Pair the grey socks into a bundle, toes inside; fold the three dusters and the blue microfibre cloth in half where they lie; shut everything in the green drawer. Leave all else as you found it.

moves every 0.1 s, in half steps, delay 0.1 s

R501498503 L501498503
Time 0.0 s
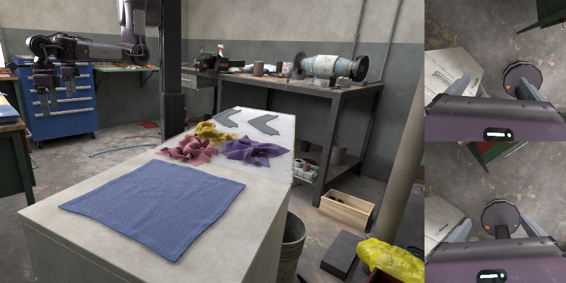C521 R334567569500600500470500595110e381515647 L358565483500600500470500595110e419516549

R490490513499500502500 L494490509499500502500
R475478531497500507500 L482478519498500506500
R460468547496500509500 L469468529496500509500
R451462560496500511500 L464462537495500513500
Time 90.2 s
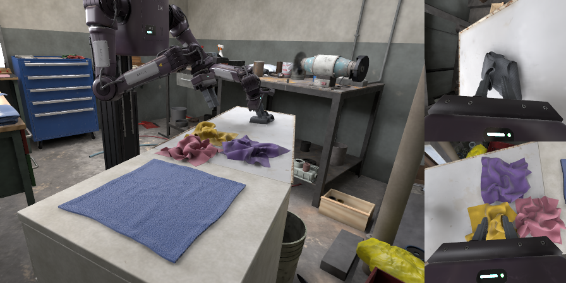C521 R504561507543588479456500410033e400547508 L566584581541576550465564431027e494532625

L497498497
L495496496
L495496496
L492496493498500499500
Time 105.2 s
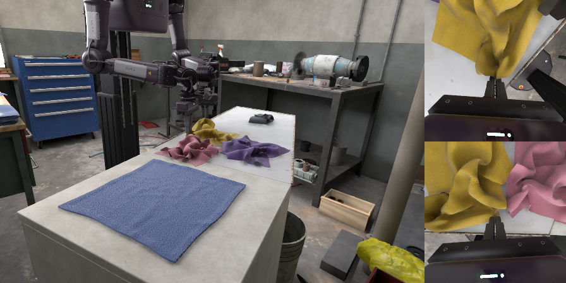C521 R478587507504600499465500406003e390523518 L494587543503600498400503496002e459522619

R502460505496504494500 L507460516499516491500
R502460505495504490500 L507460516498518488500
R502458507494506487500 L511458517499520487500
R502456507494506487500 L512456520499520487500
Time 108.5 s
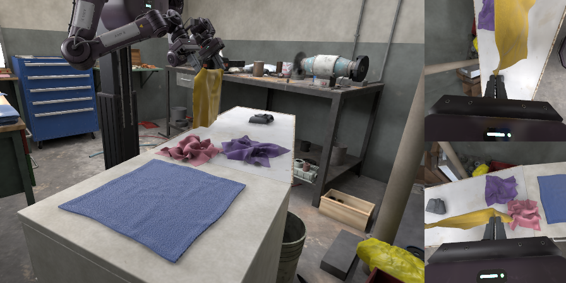C521 R489528513554580473455500411003e386516489 L513529559554580473428560535002e451521639

R507462505494500489500 L510464506496502488500
R503476503497500492500 L505476504
L499492502499500497500
R498498499
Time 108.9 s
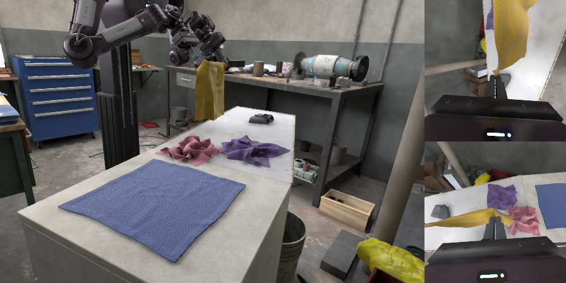C521 R490522514559575470455500411003e390513483 L515523560558576470432565534002e454521641

hold
hold
hold
hold
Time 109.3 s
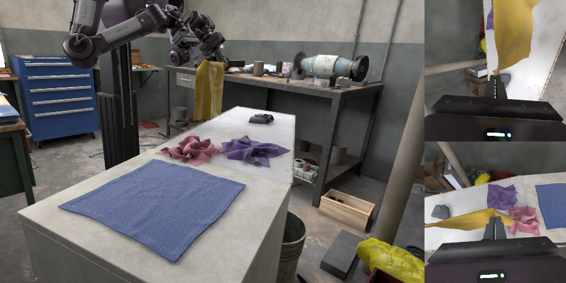C521 R490522514559575471455500411003e390513483 L515523560559575470433566534002e454520642

hold
hold
hold
hold
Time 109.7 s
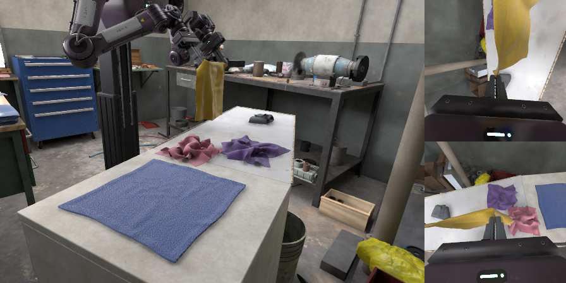C521 R490522513559575471455500411003e390513483 L515523560558575470433566534002e454520642

hold
hold
hold
hold
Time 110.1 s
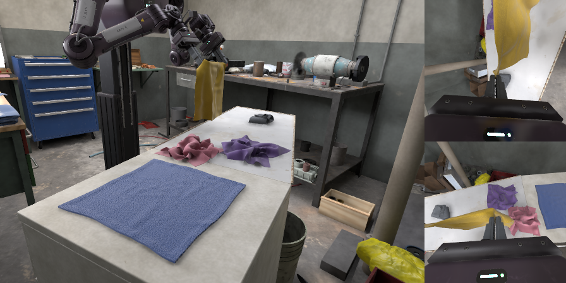C521 R490522513559575471455500411003e390513483 L515523560558575470433566534002e454520642

hold
hold
hold
hold
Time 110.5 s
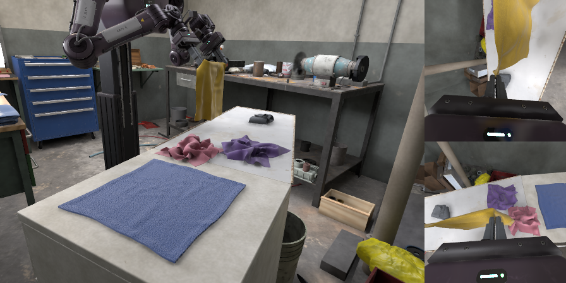C521 R490522513559575471455500411003e390513483 L515523560558575470433566534002e454520642

hold
hold
hold
hold
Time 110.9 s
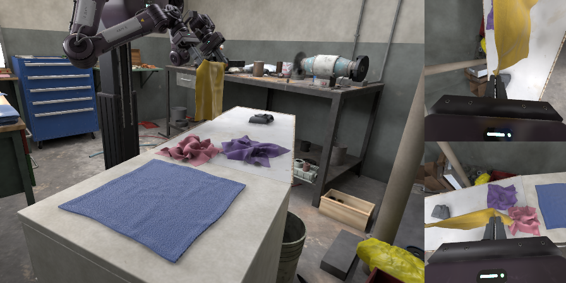C521 R490522513559575471455500411003e390513483 L515523560558575470433566534002e454520642

hold
hold
hold
hold
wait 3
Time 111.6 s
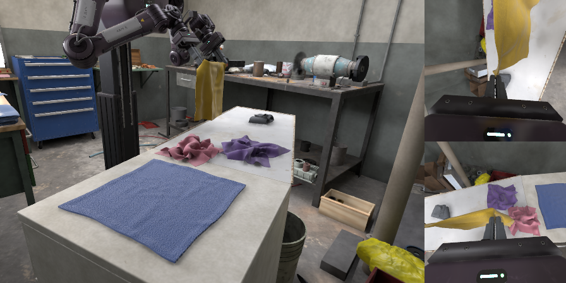C521 R490522513559575471455500411003e390513483 L515523560558575470433566534002e454520642

hold
R481514510501500503500 L482510512501500503500
R465530518502500505500 L465524523502500505500
R459532523502500505500e486490486 L458526524502500505500
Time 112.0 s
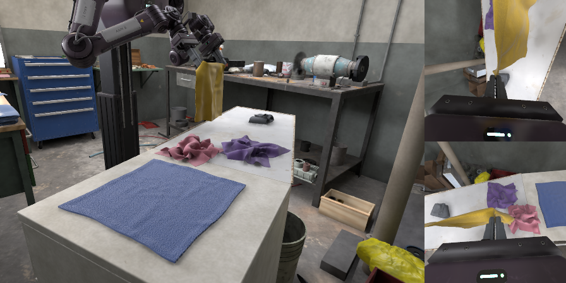C521 R488524515558576471455500411003e389513483 L513525562557576471432564534002e454520643

R463528522504500506500e487494495 L462526521504500506500
R469528518503500508500 L467524519503500508500e482494514
R473528515503500508500 L472522517503500508500e479496511
R475524514503500508500 L475520514504500506500e479496509
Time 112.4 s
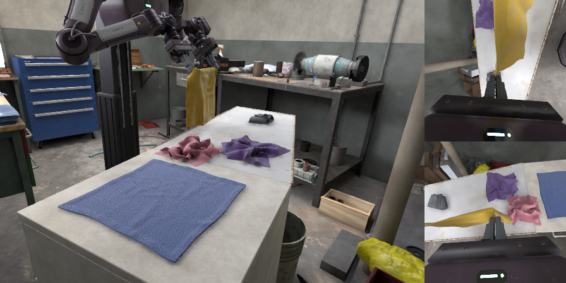C521 R481531519554580473455500411003e386510479 L505530566554580472429560535002e453517652

R478520513503500508500 L478518513504500506500e478498506
R481516510504500506500 L480514512503500508500
R484514509502502505500 L484512509503500508500
R489510506502502507500 L489510506502500505500
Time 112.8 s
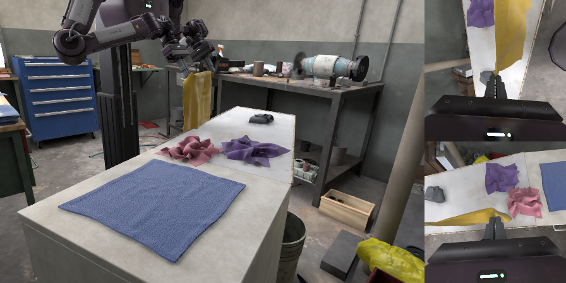C521 R476535522550583475455501411003e383511481 L501534569549583475425555537002e447517653

R495508502503500508500 L494508504502500505500
R497506503 L497506503503500503500
R497506501 L497506501
R503510497500500500500 L504510500502500501500
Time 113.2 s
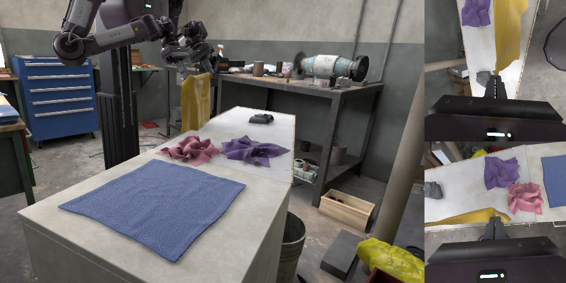C521 R475537522546585477455500411003e381513485 L500536569546585476424552538002e441518650

R510516495503500503500 L510516495502500505500
R516522493502500505500 L516522491502500505500
R519526490502500505500 L519526490502500505500
R527528487502500505500 L526530489502500505500
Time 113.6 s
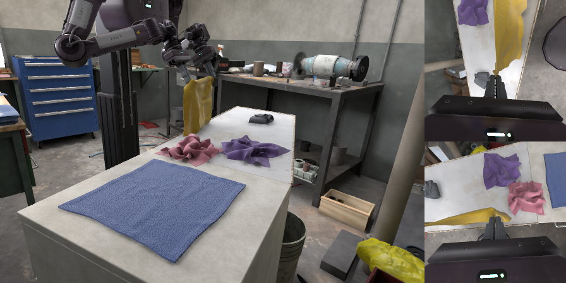C521 R478541521544587478455500411003e381514487 L503540568544587478422549540002e442519648

R527532485502500505500 L529532488502500505500
R529532486502500505500 L529530486502500505500
R532530485503500508500 L530530484503500508500
R534530483503500508500 L533532483503500508500
